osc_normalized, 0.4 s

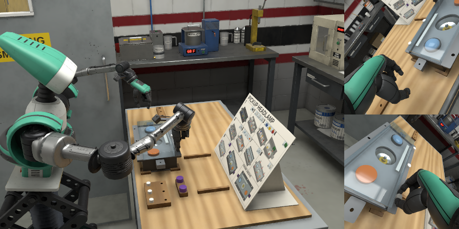R 551 -63 93, -1 -2 -100, 4 100 -2, 3, tips 15 33 124, 17 57 126, 6 45 63, -10 43 56, -22 42 51. L 448 318 137, 1 0 -100, -87 49 -1, 22, tips 15 -21 124, 15 -73 125, 6 -43 74, -10 -40 66, -21 -39 59. Base. Camera 348 -1269 773, 14 91 -40, 99 -17 -3

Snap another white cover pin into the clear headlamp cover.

[-0.004, 0.001, 0.021, 0.000, 0.000, 0.000, 1.00, -0.005, -0.077, 0.022, -0.012, 0.065, 0.028, 0.000, 0.000, 0.000, 0.000, 0.000, 0.000, 0.000, 0.000, 0.000, 0.000, 0.000, 0.000, 0.000, 0.000, 0.000, 0.54, 0.000, 0.000, 0.000, 0.000, 0.000, 0.000, 0.000, 0.000, 0.000, 0.000, 0.000, 0.000, 0.000, 0.000, 0.000, 0.000, 0.000, 0.000]
